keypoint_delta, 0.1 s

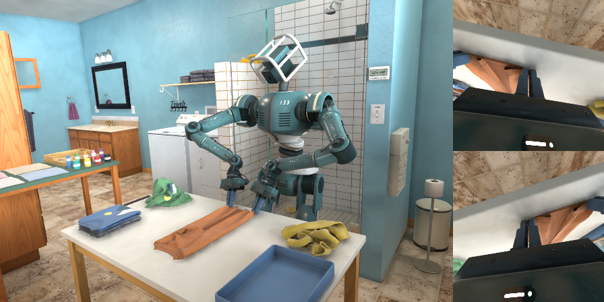R -13 525 1333, -19 83 -53, 81 -17 -57, 5. L 96 526 1244, -46 83 -30, 69 12 -71, 5. Base. Camera 1382, -1 20 98, 100 5 0

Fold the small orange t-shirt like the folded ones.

R499495499504506511511505506 L499495500511506504504505509 B500500500
